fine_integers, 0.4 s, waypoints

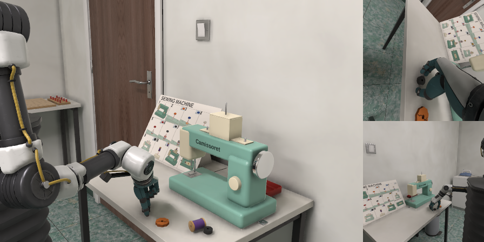R 390 -267 16, 11 -14 -98, 78 63 0, 43, tips 15 18 124, 24 76 125, 6 76 125, -10 40 66, -21 39 60. Base. Camera -429 -879 559, 84 49 -24, 51 -86 1
39013,-26699,1639,12830,26857,-1121,4286,1485,1790,12427,2384,7567,12525,623,7584,12527,-977,4033,6595,-2144,3906,5976,0,0,0

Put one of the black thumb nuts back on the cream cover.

38951,-26686,1523,12828,26880,-1149,3119,1493,2439,12429,2385,6953,12532,621,6867,12530,-965,4040,6505,-2111,3875,6003,10,-5,-3
